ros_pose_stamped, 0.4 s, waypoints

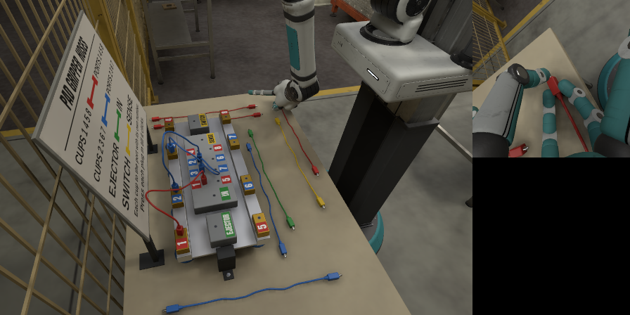R 297 -154 22, -1 -74 -68, 1 68 -74, 19, tips 0 -16 147, 113 -37 129, 12 12 147, -13 13 146, -111 -36 131. Base. Camera 674 708 668, -16 -67 -73, -97 23 1
pose: {position: {x: 0.2972, y: -0.1535, z: 0.0221}, orientation: {x: -0.009, y: -0.916, z: 0.401, w: 0.003}}
gripper: {position: 0.0186}
thumb: {thumb_x: 0.0000, thumb_y: -0.0164, thumb_z: 0.1470}
index: {index_x: 0.1126, index_y: -0.0367, index_z: 0.1292}
middle: {middle_x: 0.0121, middle_y: 0.0120, middle_z: 0.1472}
ring: {ring_x: -0.0134, ring_y: 0.0126, ring_z: 0.1464}
little: {little_x: -0.1113, little_y: -0.0362, little_z: 0.1306}
base: {forward: 0.0000, left: 0.0000, turn_left: 0.000}

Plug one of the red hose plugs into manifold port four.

pose: {position: {x: 0.2969, y: -0.1550, z: 0.0220}, orientation: {x: -0.009, y: -0.917, z: 0.398, w: 0.002}}
gripper: {position: 0.0165}
thumb: {thumb_x: 0.0000, thumb_y: -0.0072, thumb_z: 0.1465}
index: {index_x: 0.1127, index_y: -0.0367, index_z: 0.1291}
middle: {middle_x: 0.0118, middle_y: 0.0163, middle_z: 0.1465}
ring: {ring_x: -0.0120, ring_y: 0.0176, ring_z: 0.1471}
little: {little_x: -0.1138, little_y: -0.0370, little_z: 0.1281}
base: {forward: 0.0000, left: -0.0004, turn_left: 0.000}
